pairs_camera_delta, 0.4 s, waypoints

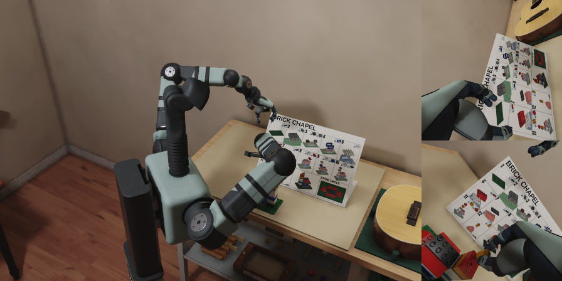R 253 123 1791, 3 81 58, 52 -51 68, 4, tips 13 28 105, 13 51 105, 6 38 52, -8 36 47. L 226 -86 1845, 3 81 58, -96 19 -22, 45, tips 13 -11 104, 20 -68 105, 5 -68 105, -8 -34 55. Base. Camera 1335, -2 -81 -58

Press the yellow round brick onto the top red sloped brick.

R: position x=+0 y=+2 z=+4 rotation rx=+0.5 ry=-0.9 rz=+0.4 grip=-4 thumb thumb_x=+1 thumb_y=+12 thumb_z=-4 index index_x=+2 index_y=-12 index_z=-4 middle middle_x=+0 middle_y=+0 middle_z=+0 ring ring_x=+0 ring_y=-1 ring_z=+1 | L: position x=-1 y=+0 z=+0 rotation rx=-0.2 ry=-0.6 rz=-0.2 grip=+1 thumb thumb_x=+0 thumb_y=+0 thumb_z=+0 index index_x=+0 index_y=+0 index_z=+0 middle middle_x=+0 middle_y=+0 middle_z=+0 ring ring_x=+0 ring_y=+0 ring_z=+0 | base forward=+0 left=+0 turn_left=-0.1
